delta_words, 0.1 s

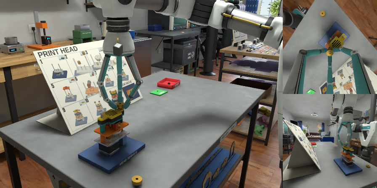R -59 270 653, 0 100 0, -90 0 44, 20, tips 0 -16 199, 15 7 199, -14 8 199. Base. Camera 415, 0 34 94, 100 0 0

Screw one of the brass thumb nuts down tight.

R right 0 cw 38 close 15t500511496i484495494m514491494 B500500500
